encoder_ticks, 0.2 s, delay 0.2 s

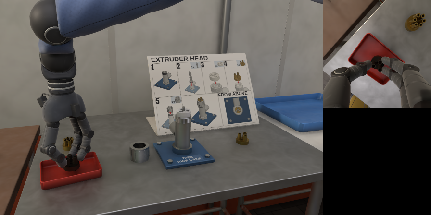R joints 115 -11 -125 67 -62 37 -127, 851 240 53, 0 0 -100, 46 -89 0, 24, tips 0 -25 176, 15 20 178, -15 22 178. Torso joints 519. Camera 208 360 401, 80 -51 -33, -53 -85 1
3353,1920,631,2809,1347,2467,599,24,0,-25,176,15,20,178,-15,22,178,519

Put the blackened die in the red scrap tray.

3342,1921,630,2811,1352,2455,602,9,0,-13,172,15,11,175,-15,14,176,519
